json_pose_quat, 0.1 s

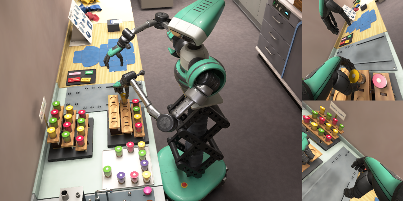R 439 -294 253, 0 0 -100, 100 -1 0, 69, tips 15 4 124, 21 89 126, 4 89 125, -13 89 122, -28 89 109. L 420 -96 162, 0 0 -100, -41 91 0, 38, tips 16 -20 124, 24 -73 125, 7 -72 125, -10 -43 56, -22 -42 51. Base. Camera 564 1362 1297, -16 -76 -63, -97 23 -2
{"right": {"position": [0.439, -0.294, 0.253], "rotation": [0.002, -0.712, -0.702, 0.000], "gripper": 0.069, "thumb": [0.015, 0.004, 0.124], "index": [0.021, 0.089, 0.126], "middle": [0.004, 0.089, 0.125], "ring": [-0.013, 0.089, 0.122], "little": [-0.028, 0.089, 0.109]}, "left": {"position": [0.420, -0.096, 0.162], "rotation": [0.002, 0.212, -0.977, 0.000], "gripper": 0.038, "thumb": [0.016, -0.020, 0.124], "index": [0.024, -0.073, 0.125], "middle": [0.007, -0.072, 0.125], "ring": [-0.010, -0.043, 0.056], "little": [-0.022, -0.042, 0.051]}, "base": [0.000, 0.000, 0.000]}

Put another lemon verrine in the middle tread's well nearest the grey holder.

{"right": {"position": [0.439, -0.293, 0.253], "gripper": 0.070, "middle": [0.004, 0.088, 0.125], "little": [-0.028, 0.091, 0.109]}, "left": {"position": [0.420, -0.097, 0.158], "rotation": [0.001, 0.212, -0.977, 0.004], "gripper": 0.023, "thumb": [0.016, -0.032, 0.122], "index": [0.023, -0.067, 0.124], "middle": [0.007, -0.066, 0.123], "ring": [-0.010, -0.042, 0.056], "little": [-0.021, -0.041, 0.052]}}
